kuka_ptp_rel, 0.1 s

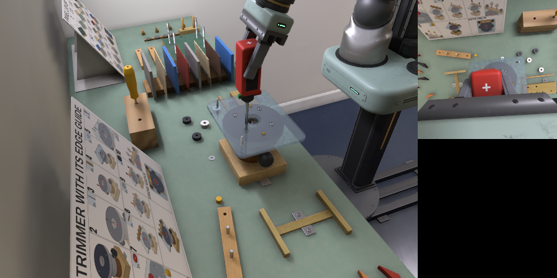R joints -39 22 -12 87 -8 52 35, 585 261 310, 38 -1 -92, -4 -100 0, 42. Torso joints 526. Base. Camera 837 805 641, -22 -72 -66, -94 33 -5

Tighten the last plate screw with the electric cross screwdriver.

GRIP(32.1)
